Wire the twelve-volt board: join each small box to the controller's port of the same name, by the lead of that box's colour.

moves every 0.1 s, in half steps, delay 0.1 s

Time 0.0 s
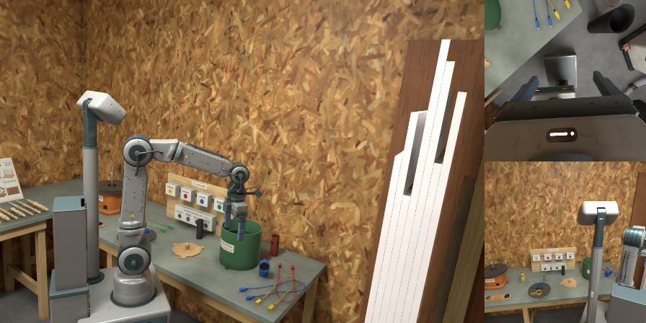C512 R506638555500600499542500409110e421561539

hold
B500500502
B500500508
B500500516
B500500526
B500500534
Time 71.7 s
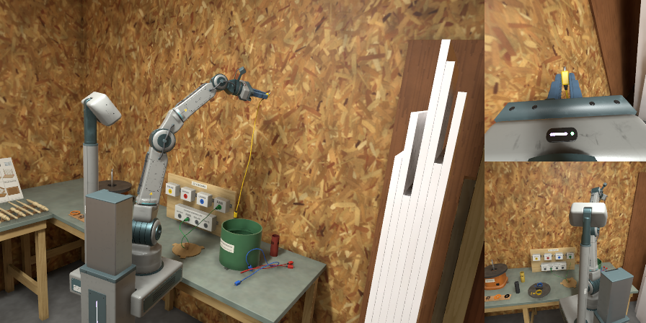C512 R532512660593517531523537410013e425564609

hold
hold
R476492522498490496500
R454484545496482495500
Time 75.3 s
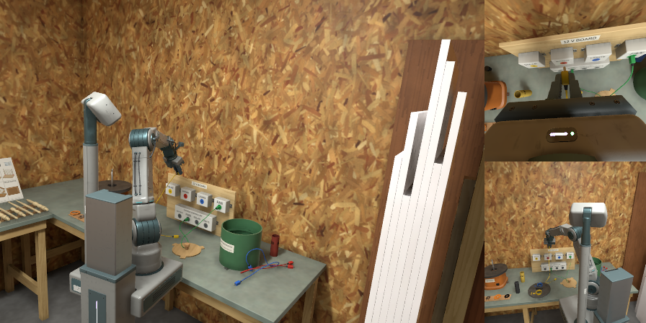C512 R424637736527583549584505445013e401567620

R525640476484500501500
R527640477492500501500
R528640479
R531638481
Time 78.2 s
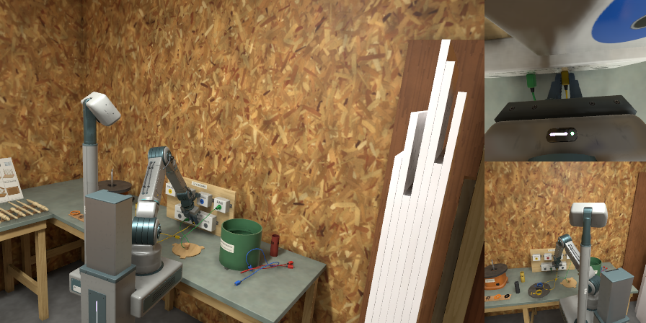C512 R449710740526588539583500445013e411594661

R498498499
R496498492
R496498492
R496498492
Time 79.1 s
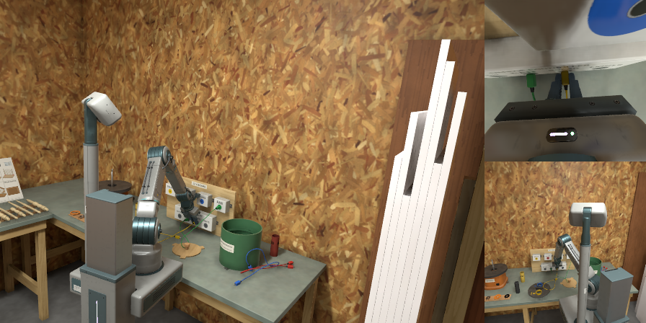C512 R449710740527587541584500445022e410593660

hold
hold
hold
hold
hold
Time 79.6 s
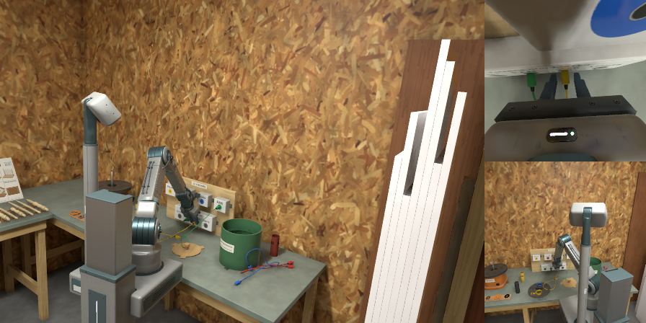C512 R449710740527587541584500445033e410593660

R491476488500502500500
R479452477501508498500
R465438467504528498500e419470458
R453442463505550496500e379488462
R445454467505566494500e351516469
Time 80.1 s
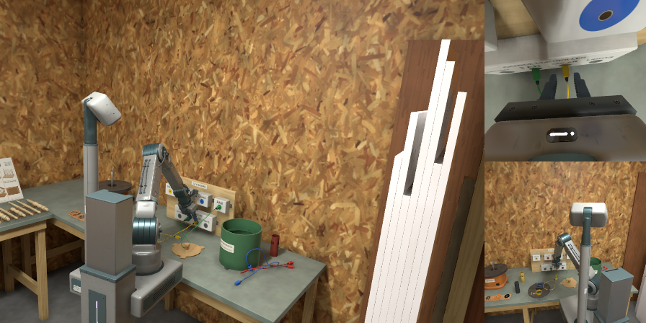C512 R446702736530587539579500439033e403589655

R441466469506574492500e347542479
R439484472506578489500e358566490
R436496472504578488500e380578498
R436510472501578488500e402588507
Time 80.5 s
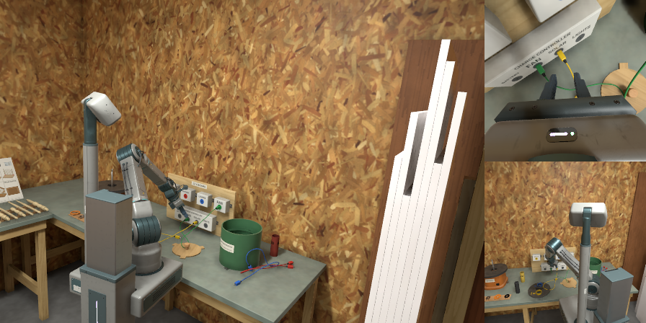C512 R434695729550583523542500409033e375595650

R436520472501576488500
R434534471500572490500
R435546470497566490500
R456554472498548493500
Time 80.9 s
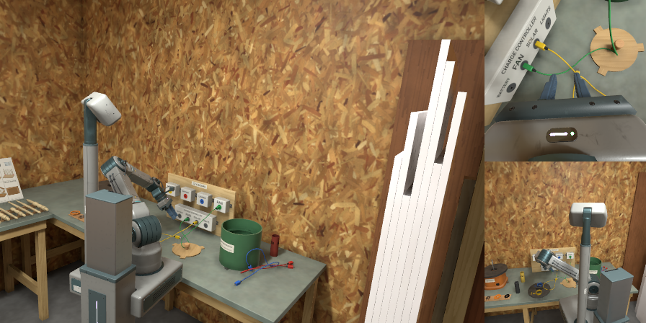C512 R421698724561579494490500400033e358612653

R483552480498526496500
R498534486
R502514494
hold
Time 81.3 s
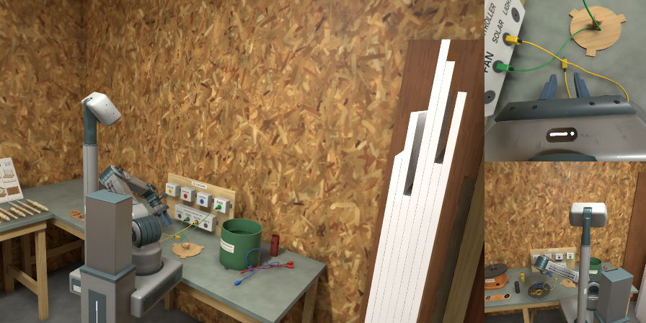C512 R416708719561576479468500405033e356623656

hold
hold
hold
R510510497
R521520495500500500497
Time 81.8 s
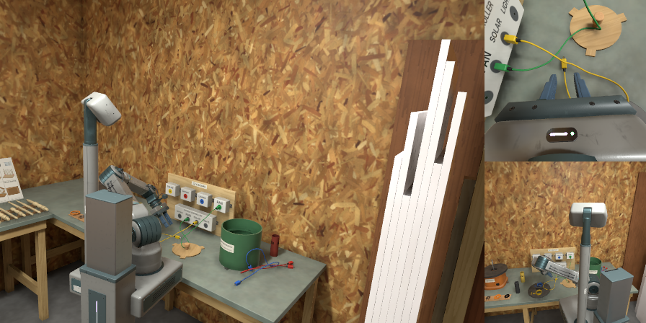C512 R416708719561576479468500405033e356623656

R532532491
R537538490
R538542489
R536542489500498500497
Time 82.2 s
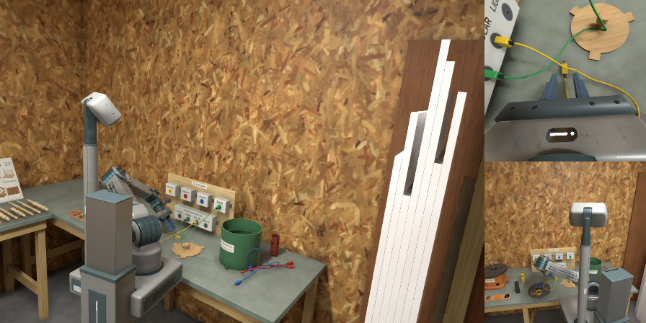C512 R422715717561576479468500405030e357625658

R530538490
R525530493
R518520496
R512512497
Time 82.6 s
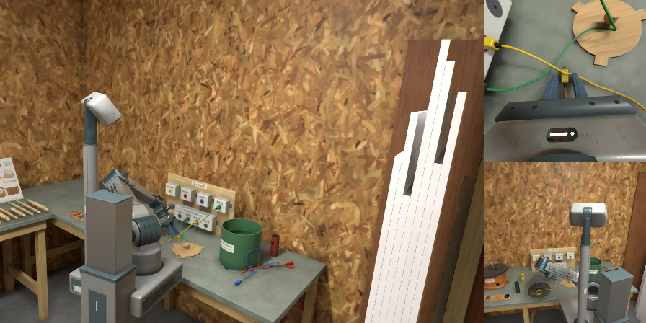C512 R428722716561576480469500405027e359629662

R505506496
hold
R500500500
R499500502502500501472
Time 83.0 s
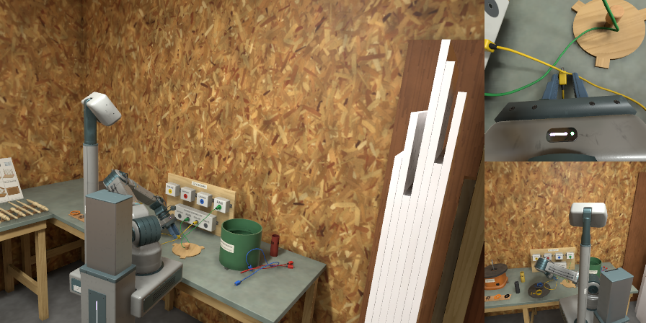C512 R429723715561576480469500405027e359629662

hold
hold
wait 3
R480490507
R455476517
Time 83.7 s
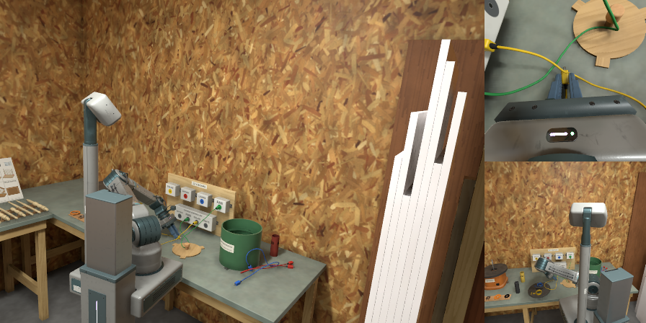C512 R429723715561577480469500405013e359629662

R433448533500494500500
R430424540500486500500
R443402547500468500500
R460394547500452500500
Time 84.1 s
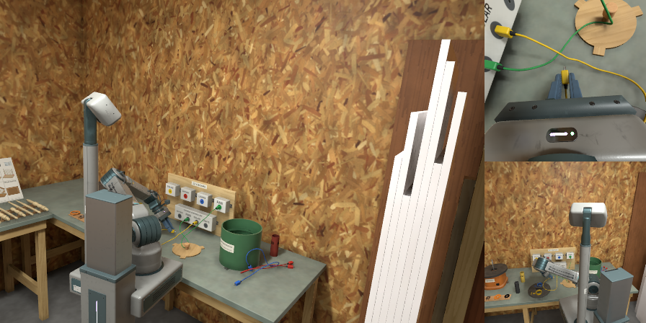C512 R418714721562577483473500404013e356625658

R475394547500442500500
R482398544501438498500
R487402540501436498500
R486404539500436500500
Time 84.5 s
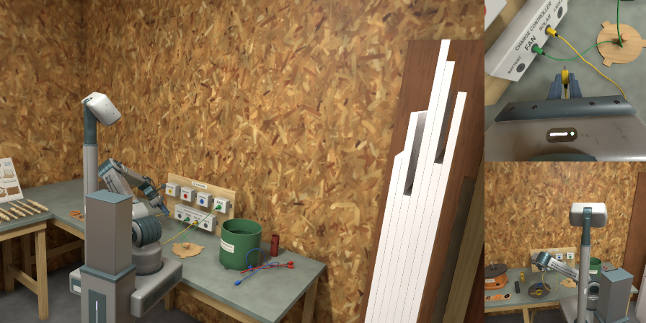C512 R411693731564577507510500401013e356610649

R479406539500436500500
R466412539500436500500
R441438543500436500500
R422468554500438500500
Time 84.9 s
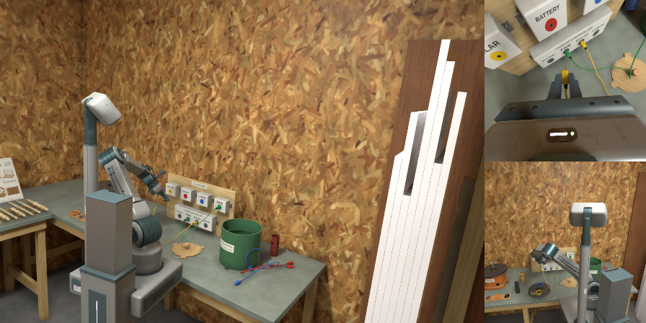C512 R406674739554577534553500415013e362594639

R430500575501446498500
R452518589502456501500
R485524581502474501500
R508518560502488501500
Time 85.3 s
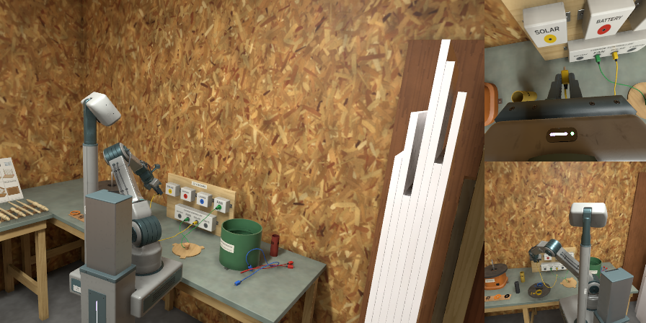C512 R392673755537577552582499443013e369593644

R512510531
hold
R502500501
hold
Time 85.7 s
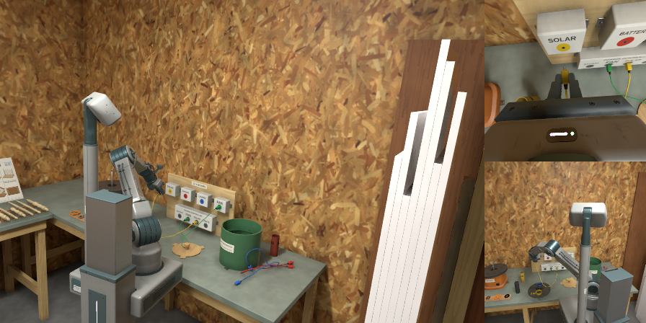C512 R394675761535577554584500445013e371595648

hold
R513500520
R524500538
R531502543
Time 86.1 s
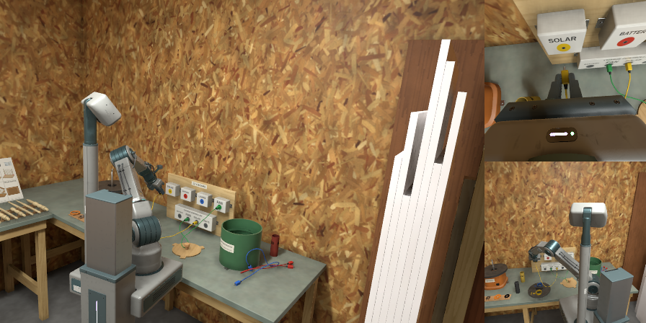C512 R395674763535577554584500445013e373597651

R523500532
R518498526
R518500526
R517500527
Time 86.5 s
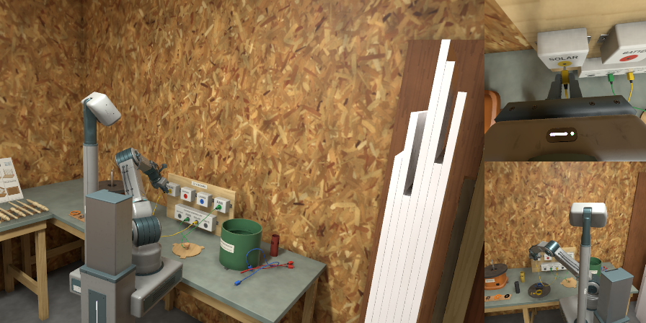C512 R400674769535577554584500445013e376599654

R517498527
R517498528
R510498520
R502498504
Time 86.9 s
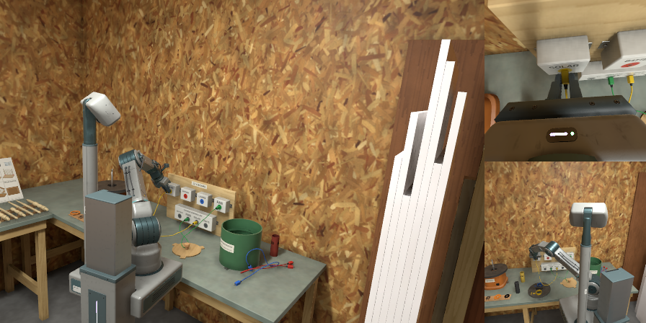C512 R401675772535578552583499445013e378601658

R495498494
R494498491
R496498492
R496498492
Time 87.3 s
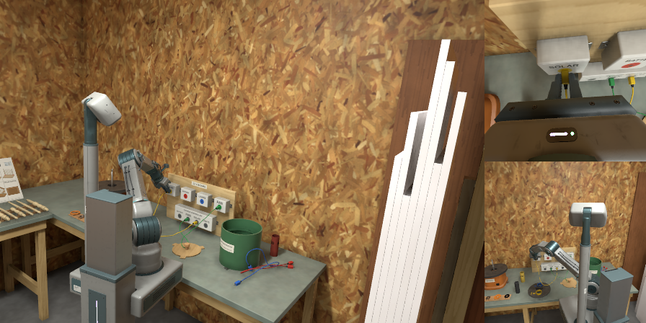C512 R401675772535577554584500445013e377600656

hold
R495498494
hold
hold
R496498495497500500520
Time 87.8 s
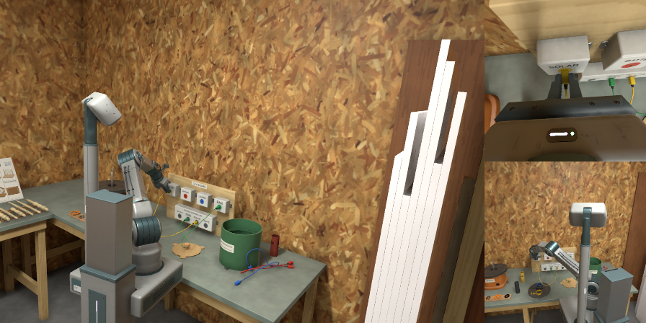C512 R401675772535576554584500445013e377600656

R497498498
hold
hold
R504500501
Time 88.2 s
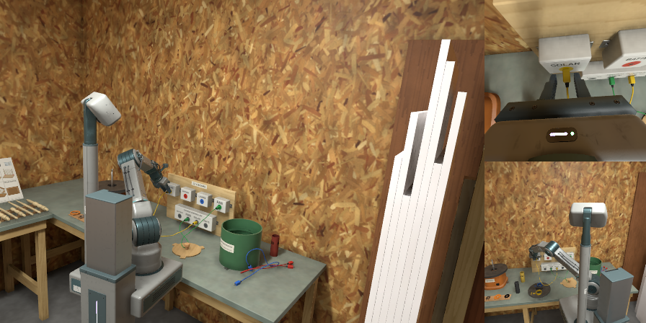C512 R400674771535577553584500445033e377600656

hold
hold
R503500500
hold
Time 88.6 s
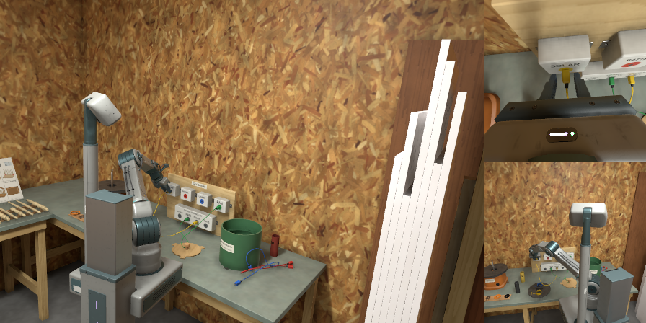C512 R401675771535577553584500445033e377600656

R500500500
R498500499
hold
R500494497
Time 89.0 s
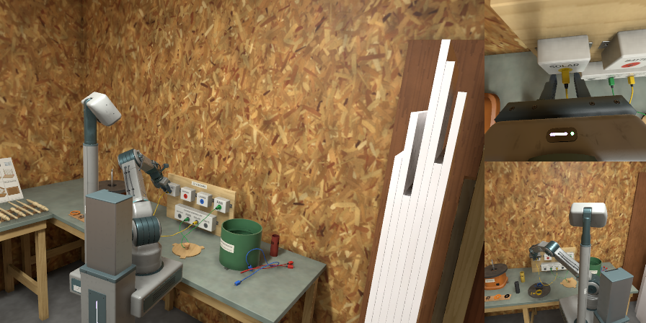C512 R401675771535577553584500445033e377600657

R501476486
R505450474
R527420460
R553402452
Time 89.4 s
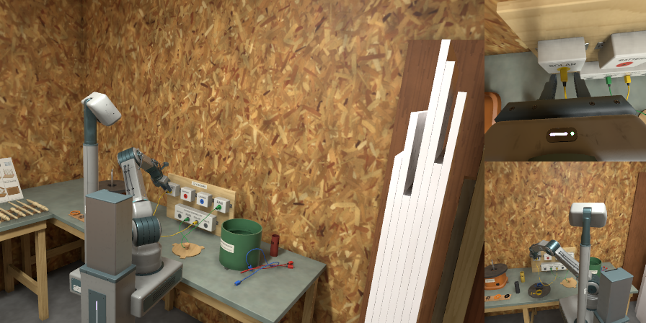C512 R401670769535577553584500445033e377597654

R580396450
R595400449
R604410447
R608416441
